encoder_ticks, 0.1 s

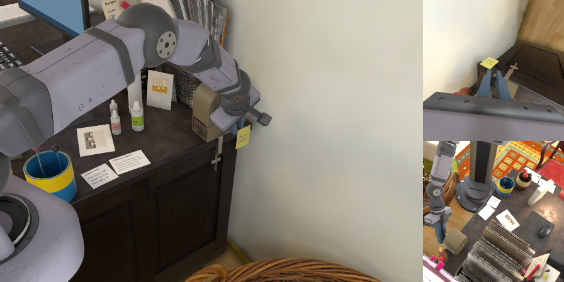R joints 11 70 64 49 21 -125, 736 -61 46, 56 17 -81, -80 36 -47, 15. Torso joints 724. Camera -105 -393 694, 71 34 -61, 47 -88 5
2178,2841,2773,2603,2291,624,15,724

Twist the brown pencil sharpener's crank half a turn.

2178,2833,2791,2611,2291,618,10,724
